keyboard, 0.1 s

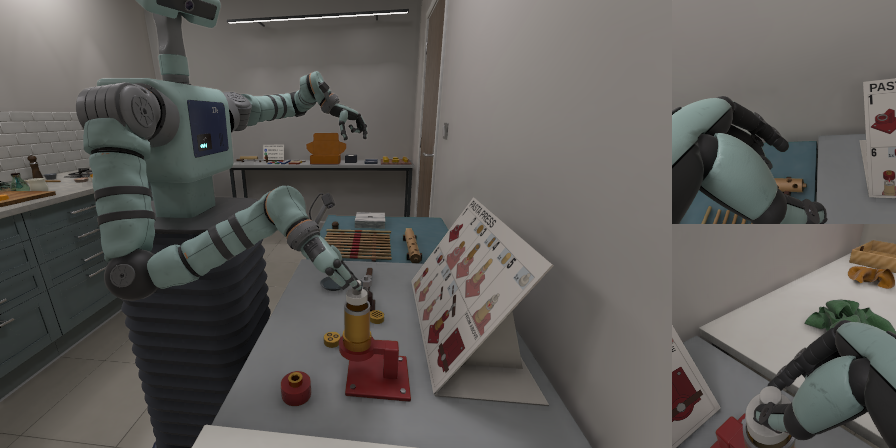R 30 291 526, 65 75 10, 14 0 -99, 6, tips 13 25 105, 14 49 106, 5 38 53. L 58 58 1030, 19 87 -46, -92 0 -39, 34, tips 13 -7 105, 13 -71 105, 5 -36 62. Base. Camera 499, -1 32 95, 100 2 0

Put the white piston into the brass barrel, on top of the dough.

R> f4 w1 x6
